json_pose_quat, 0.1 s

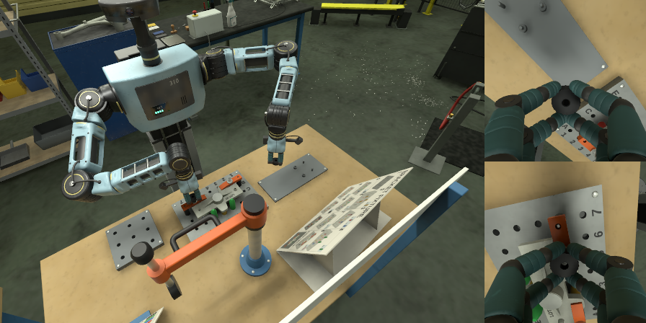R 387 -79 104, 0 0 -100, -98 18 0, 1, tips 21 -8 127, 19 10 129, -19 7 128, -19 -9 128. L 448 260 143, 1 0 -100, 75 -66 0, 8, tips 20 12 129, 19 -12 129, -19 -2 126, -19 4 126. Base. Camera 939 -170 862, -58 33 -74, 54 84 -5
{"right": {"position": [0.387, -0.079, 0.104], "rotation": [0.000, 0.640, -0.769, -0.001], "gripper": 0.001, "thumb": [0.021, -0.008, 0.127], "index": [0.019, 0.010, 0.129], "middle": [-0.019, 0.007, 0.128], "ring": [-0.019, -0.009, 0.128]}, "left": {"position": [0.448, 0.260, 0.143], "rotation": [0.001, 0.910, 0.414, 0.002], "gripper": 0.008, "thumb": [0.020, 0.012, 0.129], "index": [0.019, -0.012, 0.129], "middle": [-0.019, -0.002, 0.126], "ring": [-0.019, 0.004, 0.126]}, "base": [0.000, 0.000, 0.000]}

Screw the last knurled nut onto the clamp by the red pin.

{"right": {"position": [0.388, -0.081, 0.107], "rotation": [0.001, 0.373, -0.928, 0.000], "gripper": 0.000, "thumb": [0.019, 0.013, 0.115], "index": [0.019, -0.024, 0.104], "middle": [-0.019, -0.025, 0.104], "ring": [-0.019, 0.024, 0.104]}, "left": {"position": [0.437, 0.229, 0.145], "rotation": [0.000, 0.812, 0.583, 0.002], "gripper": 0.000, "thumb": [0.018, -0.008, 0.117], "index": [0.020, 0.022, 0.104], "middle": [-0.018, 0.014, 0.116], "ring": [-0.018, -0.015, 0.114]}}
